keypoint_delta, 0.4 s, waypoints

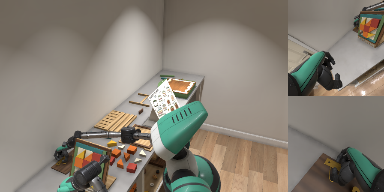R -554 1081 1245, -11 95 -28, -93 0 37, 10, tips 18 29 107, 18 63 108, 6 45 65, -10 42 58, -22 41 52. L -259 741 645, 0 100 0, 86 0 -51, 20, tips 17 -22 106, 17 -72 108, 6 -44 74, -10 -40 66, -21 -39 60. Base. Camera 1089, 0 43 90, 100 0 0

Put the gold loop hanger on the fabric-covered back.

R512439503496501503504501499t499501498i501495498m500499503r500499502l501499502 L500500500496500503504500498t500500500i500501500m500500499r500499499l500501499 B499500500
